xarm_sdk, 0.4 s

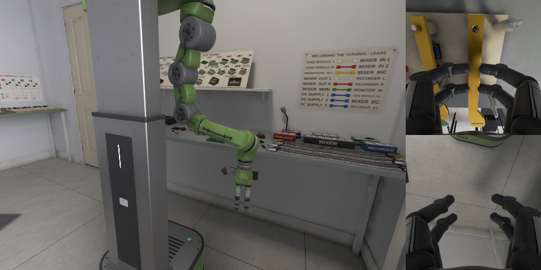R 36 -434 660, 0 0 -100, 98 22 0, 60, tips 18 -38 147, 18 38 147, -18 38 147, -18 -38 147. L 528 455 829, 0 0 -100, -2 -100 0, 13, tips 19 15 129, 18 -14 130, -18 -13 130, -18 15 130. Base. Camera -652 -575 1107, 88 41 -24, 43 -90 2
right.set_servo_cartesian([35.9, -434.1, 660.3, 179.9, 0.0, 102.5])
right.set_gripper_position(404)
right.move_thumb(18.4, -38.1, 146.6)
right.move_index(18.4, 37.9, 146.8)
right.move_middle(-18.4, 37.9, 146.8)
right.move_ring(-18.4, -37.9, 146.8)
left.set_servo_cartesian([527.8, 454.7, 829.4, 179.9, -0.1, -1.0])
left.set_gripper_position(85)
left.move_thumb(18.7, 15.2, 129.4)
left.move_index(18.4, -13.5, 129.8)
left.move_middle(-18.4, -13.5, 130.0)
left.move_ring(-18.4, 15.2, 130.4)
base.move(0.0, 0.0, 0.0)

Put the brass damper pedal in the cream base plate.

right.set_servo_cartesian([35.7, -434.5, 660.1, 179.9, 0.0, 102.5])
right.move_thumb(18.4, -38.6, 146.6)
right.move_index(18.4, 38.2, 146.8)
right.move_middle(-18.4, 38.2, 146.8)
right.move_ring(-18.4, -38.2, 146.8)
left.set_servo_cartesian([527.0, 456.8, 828.9, 179.9, 0.1, -1.0])
left.set_gripper_position(0)
left.move_thumb(18.2, 1.3, 119.6)
left.move_index(18.9, 9.1, 115.2)
left.move_middle(-18.4, 12.5, 110.1)
left.move_ring(-17.4, -10.6, 111.4)
base.move(0.0, 0.1, 0.0)
